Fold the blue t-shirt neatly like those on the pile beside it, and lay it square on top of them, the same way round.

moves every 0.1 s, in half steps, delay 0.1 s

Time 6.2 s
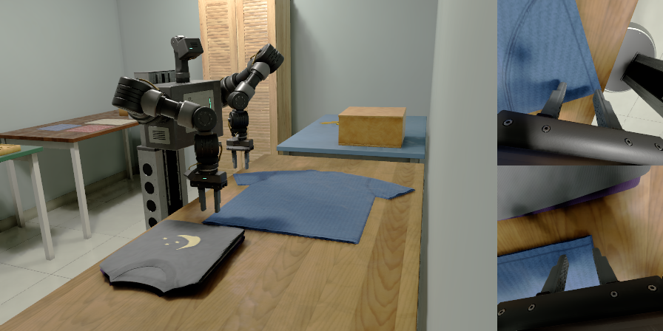C515 R466624568500600500408500539040e411528575 L488624696500600500408500539044e523507717

R500532500498500499500 L499532502e523548491
R502524501 L499526502e520542494
R502512501 Le507518497
L499504502
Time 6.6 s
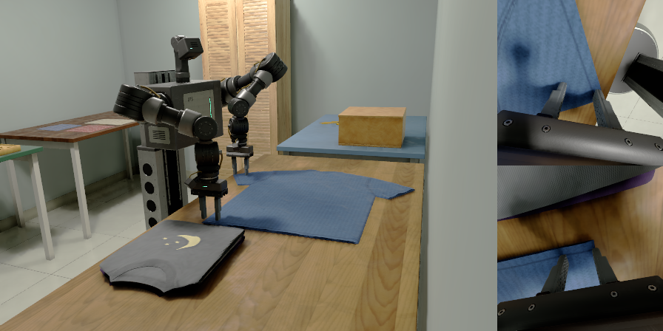C515 R466630568500600500408500539040e411534574 L488630696500600500408500539044e527516715

hold
hold
L500500500
R500502500 L500502500
R499504502 L500504500
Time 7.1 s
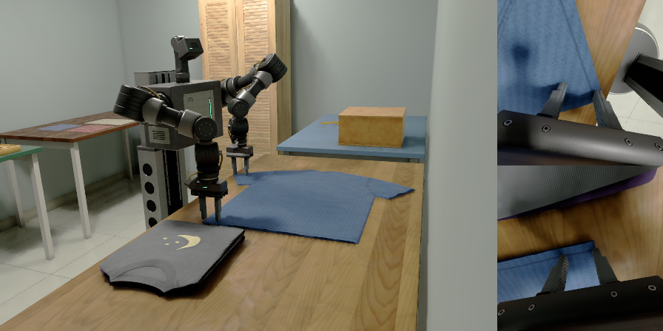C515 R466630568500600500408500539040e411534574 L488631696500600500408500539044e526517714

R499506502 L500504500
R500506500 L500504500
R500506500 L500504500
R500506500 L500506500499500502500
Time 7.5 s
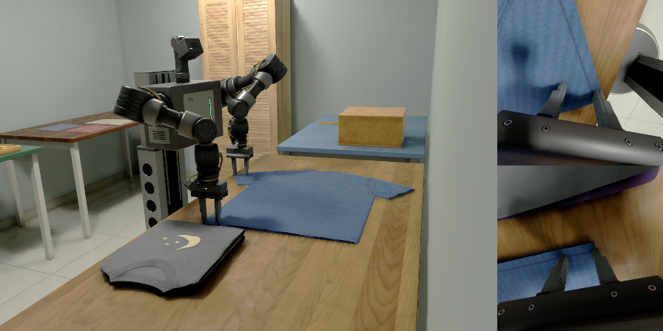C515 R466632568500600500408500539040e411535574 L488631696500600500408500539044e527517714

R500504500 L500506500
R500506500
hold
hold
hold
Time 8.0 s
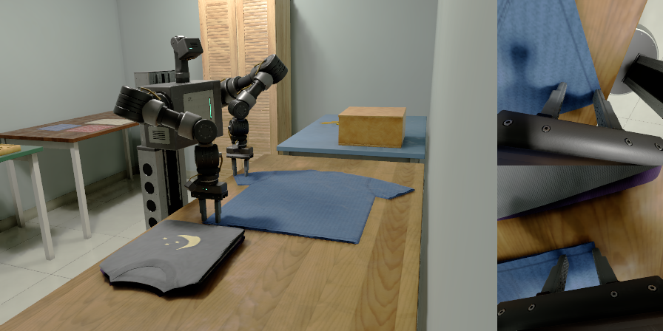C515 R466632568500600499408501539040e411535573 L488632696500600500408500539044e527518714

hold
R500504500500500500500
R500506500500500500496 L500504500502500501496
hold
R500504500 L500504500500500500500
L500504500500500500497
hold
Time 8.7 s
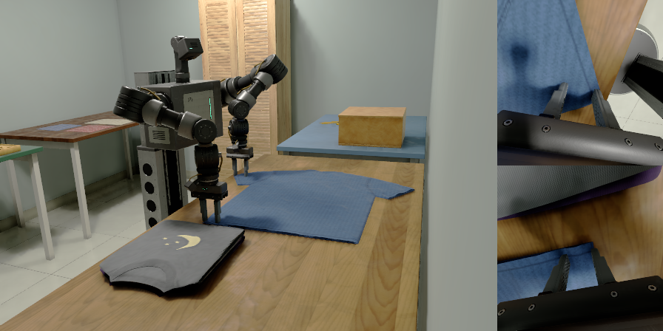C515 R466632568501600499408501539036e411535573 L488632696500600500408500539038e527518714

R500506500
R500506500500500500496 L500504500500500500497
hold
hold
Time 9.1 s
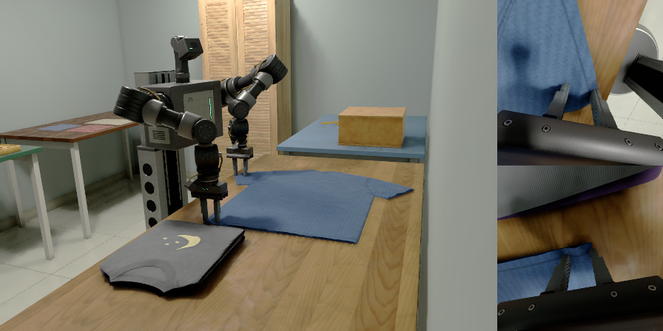C515 R466632568501600499408501539032e411535573 L487632696500600500408500539035e527518714

L500506500
hold
L500504500
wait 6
L500506500
hold
hold
L500504500
hold
hold
hold
hold
L500506500
hold
L500504500
hold
hold
hold
hold
hold
L500506500
hold
L500504500
hold
hold
hold
hold
L500506500
hold
hold
L500504500
hold
hold
hold
hold
L500506500
hold
hold
L500504500
hold
hold
hold
R498506499500500500496 L500506500500500500496
hold
L500504500
R500506500502500501497 L500504500502500501497
